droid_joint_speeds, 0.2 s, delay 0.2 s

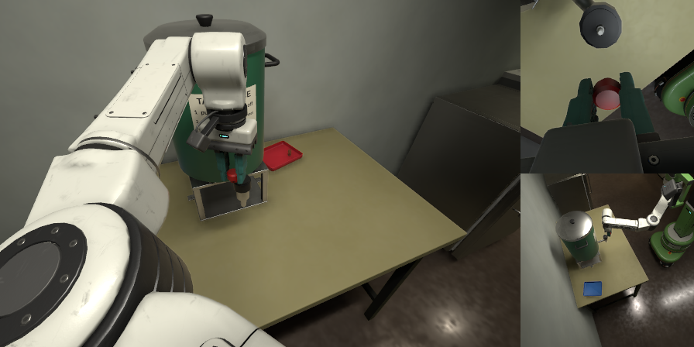R joints -46 85 77 70 -81 -100 11, 902 88 278, -1 0 -100, -56 -83 0, 25. Torso joints 453. Base. Head -20 40. Camera 522 166 604, 72 -26 -64, -34 -94 0

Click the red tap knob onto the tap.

[0.15, -0.06, 0.02, -0.19, 0.07, 0.07, 0.05, 0.83, 0.000, 0.000, 0.000, 0.00, 0.00, 0.00]
